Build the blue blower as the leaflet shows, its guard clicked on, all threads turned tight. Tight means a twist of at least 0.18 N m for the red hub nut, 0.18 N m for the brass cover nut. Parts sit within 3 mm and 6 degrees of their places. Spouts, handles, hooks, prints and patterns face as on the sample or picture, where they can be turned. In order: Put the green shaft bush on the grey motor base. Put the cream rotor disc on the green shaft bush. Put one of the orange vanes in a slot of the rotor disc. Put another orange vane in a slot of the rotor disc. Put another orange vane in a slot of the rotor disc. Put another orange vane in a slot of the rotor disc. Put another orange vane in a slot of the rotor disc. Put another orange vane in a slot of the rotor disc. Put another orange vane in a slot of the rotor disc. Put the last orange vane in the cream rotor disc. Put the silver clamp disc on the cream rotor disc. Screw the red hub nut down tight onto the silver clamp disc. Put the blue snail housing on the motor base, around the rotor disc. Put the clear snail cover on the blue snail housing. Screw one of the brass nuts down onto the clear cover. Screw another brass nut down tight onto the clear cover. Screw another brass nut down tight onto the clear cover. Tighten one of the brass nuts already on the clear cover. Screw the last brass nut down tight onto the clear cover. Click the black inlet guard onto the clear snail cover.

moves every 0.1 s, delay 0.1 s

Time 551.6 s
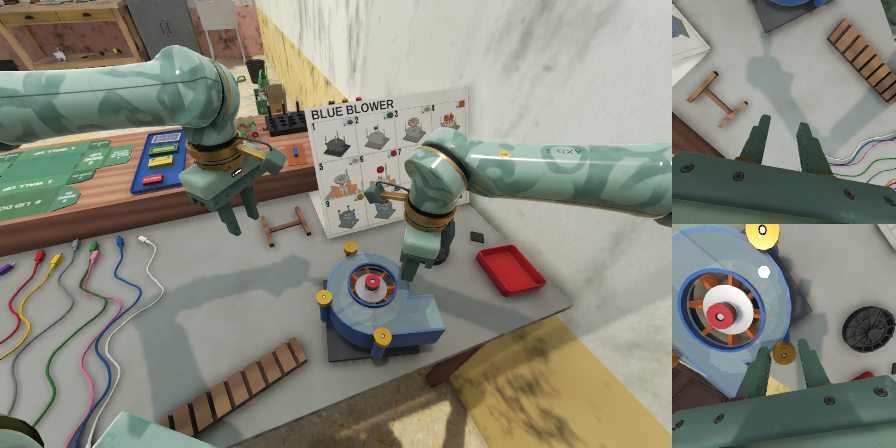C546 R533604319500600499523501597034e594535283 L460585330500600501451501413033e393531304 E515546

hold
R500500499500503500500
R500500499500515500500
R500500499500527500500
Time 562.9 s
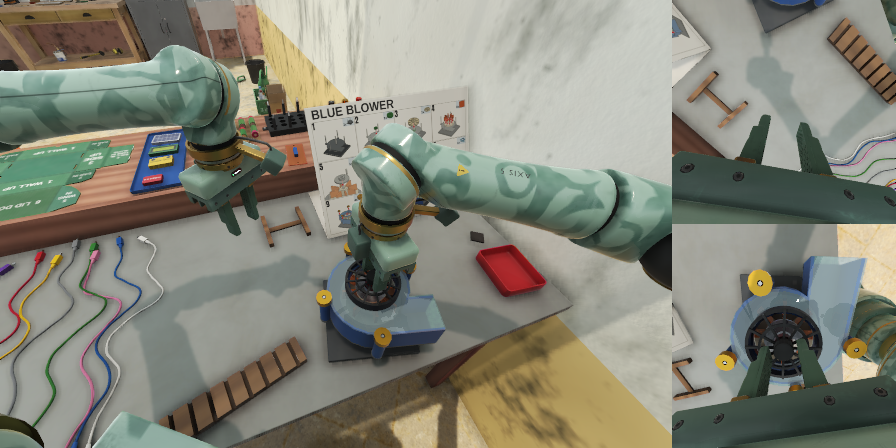C546 R516598310500600500536500407032e585548288 L460585330500600501451501413033e393531303 E515546

R521473486
R535474478500500500540e534489485
R546477471499500500540
R547481470499500500540
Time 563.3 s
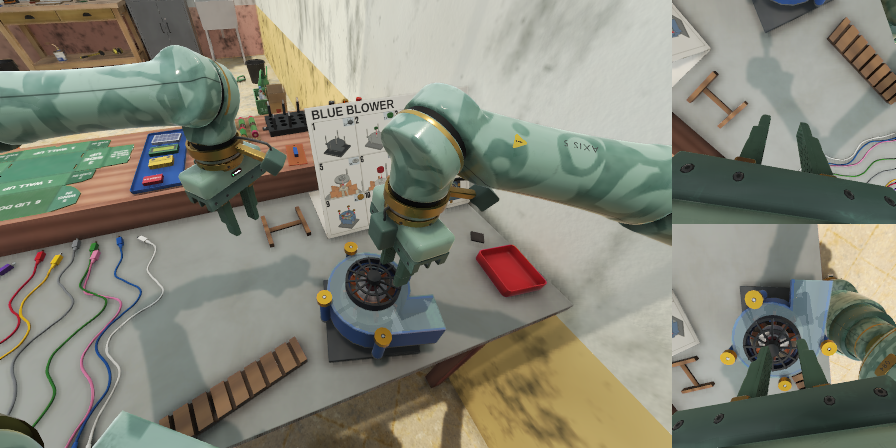C546 R524587305500600500536500407034e594542284 L460585330501600501451501413033e393531303 E515546

R542485473499500500515
R531489480
R520493487
R510497493
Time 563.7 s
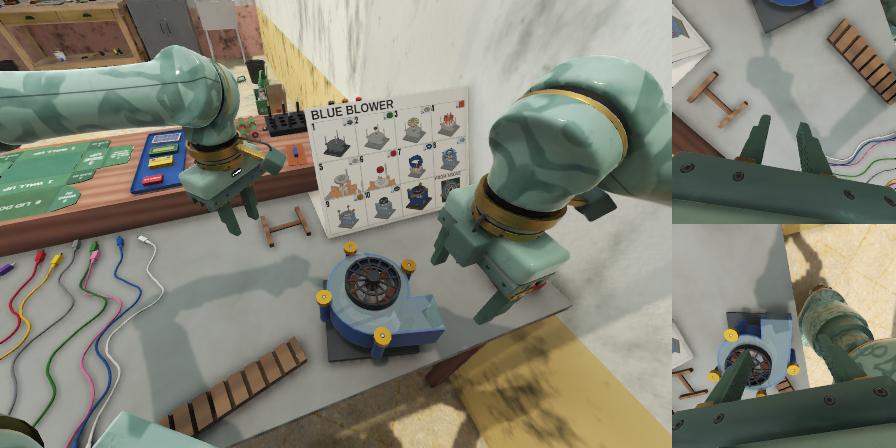C546 R542580295499600500536500407080e610538273 L460585330501600501451501413033e393531304 E515546

R503499497500500499500
hold
hold
hold
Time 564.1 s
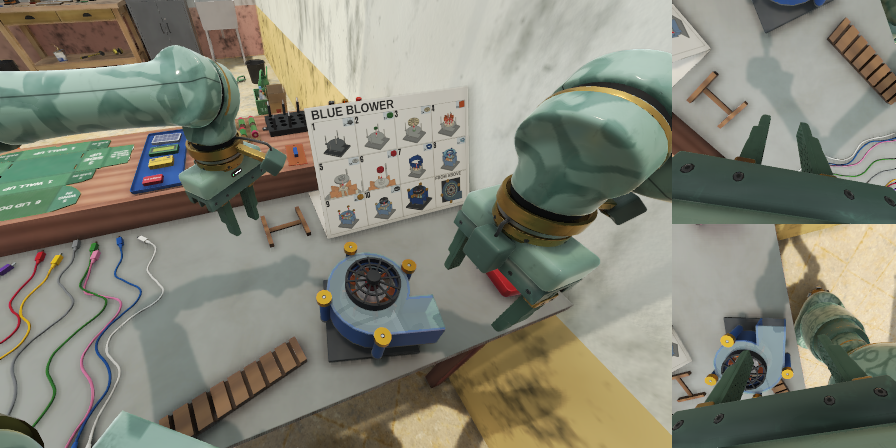C546 R545579293500600500536500407080e613538271 L460585330500600501451501413033e393531304 E515546

hold
hold
hold
hold
